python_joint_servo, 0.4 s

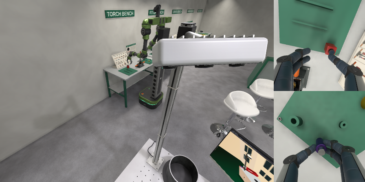R joints 23 29 32 -28 -24 -141, 590 -463 830, 0 0 -100, -76 65 0, 15, tips 0 -15 144, 12 18 147, -12 16 146. L joints -11 -2 90 -15 -50 -156, 509 162 913, -1 0 -100, 99 14 -1, 47, tips 0 32 146, 12 -32 146, -12 -31 146. Torso joints 824. Base. Camera -1060 1830 1866, 51 -63 -59, -77 -64 1
right.servo_j([0.407, 0.504, 0.550, -0.485, -0.415, -2.464])
right.gripper.move(0.015)
right.move_thumb(0.000, -0.015, 0.144)
right.move_index(0.012, 0.018, 0.147)
right.move_middle(-0.012, 0.016, 0.146)
left.servo_j([-0.185, -0.040, 1.567, -0.263, -0.875, -2.716])
left.gripper.move(0.047)
left.move_thumb(0.000, 0.032, 0.146)
left.move_index(0.012, -0.032, 0.146)
left.move_middle(-0.012, -0.031, 0.146)
torso.move(0.824)
base.move(0.000, 0.000, 0.000)

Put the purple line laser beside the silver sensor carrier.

right.servo_j([0.408, 0.458, 0.671, -0.417, -0.482, -2.540])
right.gripper.move(0.000)
right.move_thumb(0.000, 0.005, 0.135)
right.move_index(0.012, -0.003, 0.138)
right.move_middle(-0.012, -0.001, 0.139)
left.move_thumb(0.000, 0.032, 0.145)
left.move_index(0.012, -0.031, 0.146)
